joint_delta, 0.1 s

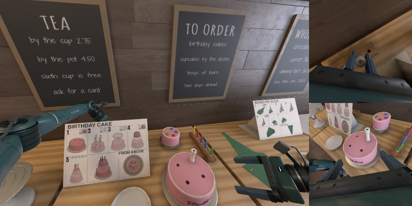R joints 5 47 9 120 -87 81 -41, 406 -232 201, 31 75 -58, 92 -38 -1, 110. L joints 87 48 -99 44 -68 55 -33, 660 446 142, 44 -19 -88, -39 -92 0, 25. Torso joints 392. Base. Camera 120 17 575, 90 17 -40, 19 -98 0

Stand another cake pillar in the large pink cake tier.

R499500501500500500500500 L516505499509494512509475 B500500500
